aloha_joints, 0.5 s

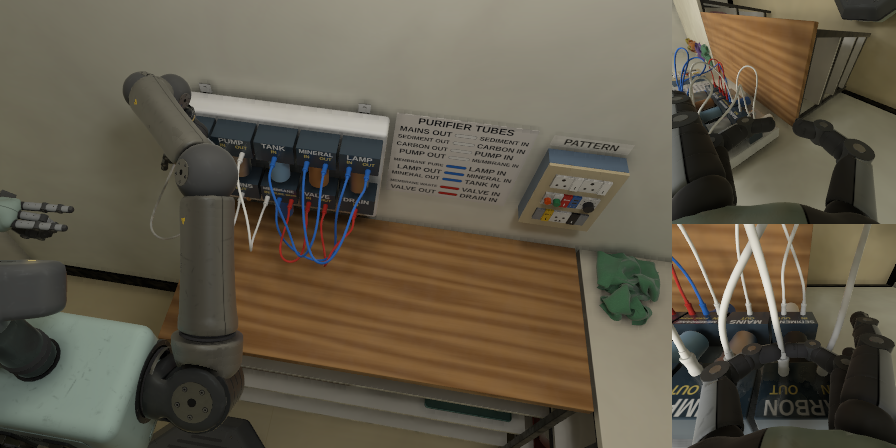R joints 128 -3 -129 64 -68 47 61, 637 -18 374, 9 0 -100, -7 100 -1, 0, tips 0 -11 127, 23 80 145, 0 7 129, -23 80 145. L joints 138 93 -124 128 -65 35 52, 408 269 321, 14 -70 -71, 0 71 -70, 18, tips 0 18 129, 23 -101 131, 0 -17 131, -23 -102 130. Torso joints 773. Base. Camera -133 -471 1329, 56 8 -83, 16 -99 2
[2.415, 1.627, -2.162, 2.225, -1.130, 0.612, 0.909, 0.14, 0.000, 0.018, 0.129, 0.023, -0.101, 0.131, 0.000, -0.017, 0.131, -0.023, -0.102, 0.130, 2.240, -0.054, -2.244, 1.123, -1.187, 0.818, 1.066, 0.00, 0.000, -0.011, 0.127, 0.023, 0.080, 0.145, 0.000, 0.007, 0.129, -0.023, 0.080, 0.145, 0.773, 0.000, 0.000, 0.000]

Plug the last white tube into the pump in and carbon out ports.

[2.414, 1.626, -2.162, 2.224, -1.129, 0.613, 0.908, 0.14, 0.000, 0.019, 0.129, 0.023, -0.103, 0.128, 0.000, -0.017, 0.131, -0.023, -0.102, 0.130, 2.241, -0.053, -2.241, 1.128, -1.187, 0.816, 1.068, 0.12, 0.000, -0.017, 0.129, 0.023, 0.102, 0.130, 0.000, 0.015, 0.131, -0.023, 0.103, 0.129, 0.773, 0.000, 0.000, 0.000]
